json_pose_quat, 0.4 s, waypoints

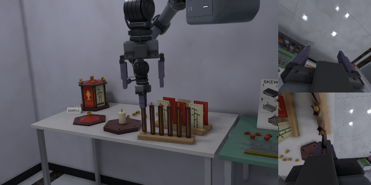R 233 -375 191, 0 0 -100, 62 78 0, 18. L 440 330 462, 0 0 -100, 94 -34 0, 94. Base. Camera 681 1125 628, -27 -94 -23, -96 29 -5
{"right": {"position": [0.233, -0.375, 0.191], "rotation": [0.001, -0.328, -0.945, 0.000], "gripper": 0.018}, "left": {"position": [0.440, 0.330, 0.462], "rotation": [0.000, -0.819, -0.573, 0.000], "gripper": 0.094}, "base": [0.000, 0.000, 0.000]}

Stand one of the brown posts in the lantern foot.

{"right": {"position": [0.273, -0.408, 0.225], "rotation": [0.000, -0.465, -0.885, 0.000], "gripper": 0.000}}
